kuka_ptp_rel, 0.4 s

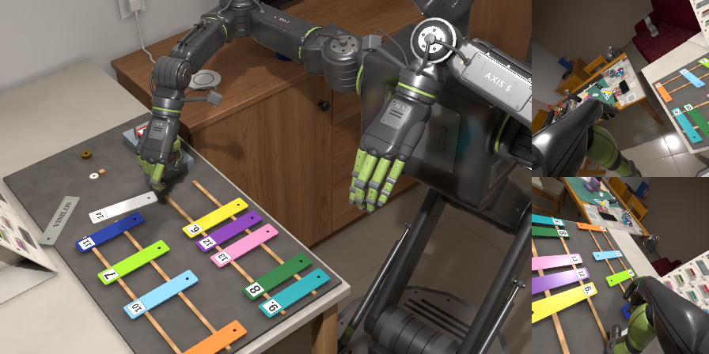R joints 78 96 -75 115 93 -56 -1, 402 -407 943, -1 -1 -100, 93 36 -1, 30, tips 16 16 107, 16 78 107, 6 44 74, -10 40 66, -22 39 60. L joints 131 36 -78 114 99 -101 80, 365 92 1191, 0 0 -100, -100 0 0, 96, tips 15 12 123, 21 -106 124, 4 -106 125, -13 -107 122, -28 -104 102. Torso joints 360. Base. Camera 1088 570 1945, -53 -54 -65, -67 74 -6

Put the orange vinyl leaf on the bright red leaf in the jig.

R: PTP_REL {A1 3.16, A2 -15.85, A3 -1.75, A4 -5.44, A5 0.99, A6 -2.67, A7 -5.42}
R: GRIP(30.5)
L: PTP_REL {A1 -0.11, A2 0.06, A3 -0.06, A4 0.24, A5 -0.09, A6 0.11, A7 0.15}
SET_torso({t1 1.4})
